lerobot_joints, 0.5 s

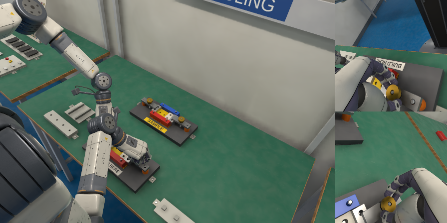R joints 2 2 -39 103 -35 -105 86, 415 -104 77, 0 0 -100, 55 -84 0, 22, tips 15 28 124, 24 65 125, 5 65 125, -10 43 56, -22 41 51. L joints 85 22 -137 84 -32 41 67, 416 92 77, 0 0 -100, 67 75 0, 23, tips 15 -28 124, 24 -65 125, 6 -65 126, -10 -43 56, -22 -41 51. Torso joints 855. Base. Camera 74 -478 832, 58 42 -70, 62 -78 4
{"right_j1.pos": 2.5, "right_j2.pos": 2.0, "right_j3.pos": -38.7, "right_j4.pos": 103.0, "right_j5.pos": -35.1, "right_j6.pos": -104.6, "right_j7.pos": 86.3, "right_grip.pos": 23, "right_thumb_x.pos": 15.0, "right_thumb_y.pos": 27.5, "right_thumb_z.pos": 124.2, "right_index_x.pos": 24.0, "right_index_y.pos": 64.8, "right_index_z.pos": 124.9, "right_middle_x.pos": 5.4, "right_middle_y.pos": 65.1, "right_middle_z.pos": 125.1, "right_ring_x.pos": -9.8, "right_ring_y.pos": 43.0, "right_ring_z.pos": 55.8, "right_little_x.pos": -21.7, "right_little_y.pos": 41.4, "right_little_z.pos": 51.2, "left_j1.pos": 85.0, "left_j2.pos": 22.1, "left_j3.pos": -136.9, "left_j4.pos": 84.2, "left_j5.pos": -32.5, "left_j6.pos": 41.2, "left_j7.pos": 67.3, "left_grip.pos": 24, "left_thumb_x.pos": 14.7, "left_thumb_y.pos": -27.6, "left_thumb_z.pos": 124.3, "left_index_x.pos": 23.7, "left_index_y.pos": -65.2, "left_index_z.pos": 125.2, "left_middle_x.pos": 6.3, "left_middle_y.pos": -65.4, "left_middle_z.pos": 125.7, "left_ring_x.pos": -10.1, "left_ring_y.pos": -43.1, "left_ring_z.pos": 55.9, "left_little_x.pos": -21.8, "left_little_y.pos": -41.3, "left_little_z.pos": 51.2, "t1.pos": 854.7, "forward.pos": 0.0, "left.pos": 0.0, "turn_left.pos": 0.0}

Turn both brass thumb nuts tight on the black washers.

{"right_j1.pos": 3.9, "right_j2.pos": 26.4, "right_j3.pos": -45.8, "right_j4.pos": 115.5, "right_j5.pos": -7.6, "right_j6.pos": -75.1, "right_j7.pos": 53.0, "right_grip.pos": 34, "right_thumb_x.pos": 14.9, "right_thumb_y.pos": 22.7, "right_thumb_z.pos": 124.3, "right_index_x.pos": 23.9, "right_index_y.pos": 70.3, "right_index_z.pos": 124.9, "right_middle_x.pos": 5.3, "right_middle_y.pos": 70.6, "right_middle_z.pos": 125.3, "right_ring_x.pos": -9.8, "right_ring_y.pos": 42.0, "right_ring_z.pos": 56.8, "right_little_x.pos": -21.7, "right_little_y.pos": 41.4, "right_little_z.pos": 52.2, "left_j1.pos": 89.3, "left_j2.pos": 28.2, "left_j3.pos": -146.4, "left_j4.pos": 103.8, "left_j5.pos": -25.2, "left_j6.pos": -7.1, "left_j7.pos": 103.8, "left_grip.pos": 35, "left_thumb_x.pos": 14.9, "left_thumb_y.pos": -21.9, "left_thumb_z.pos": 124.4, "left_index_x.pos": 24.0, "left_index_y.pos": -70.7, "left_index_z.pos": 125.2, "left_middle_x.pos": 6.3, "left_middle_y.pos": -70.9, "left_middle_z.pos": 125.8, "left_ring_x.pos": -10.1, "left_ring_y.pos": -42.1, "left_ring_z.pos": 57.9, "left_little_x.pos": -21.8, "left_little_y.pos": -40.3, "left_little_z.pos": 53.2, "t1.pos": 855.6, "forward.pos": 0.0, "left.pos": 0.0, "turn_left.pos": 0.0}
